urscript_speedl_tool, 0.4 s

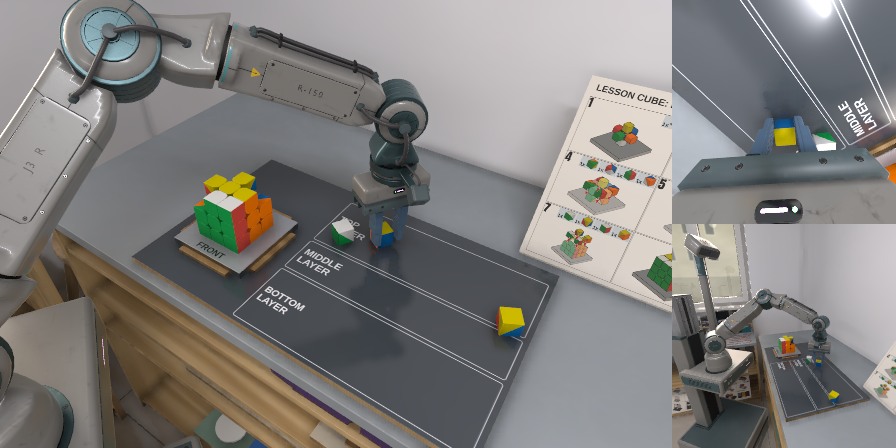R 87 529 593, 1 100 0, -92 1 -38, 29. Camera 1351, 0 65 76, 100 -1 0

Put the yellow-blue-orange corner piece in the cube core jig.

speedl(in_tool([-0.013, 0.014, -0.140, 0.00, 0.00, -0.61]), a=5)
rq_move(255)
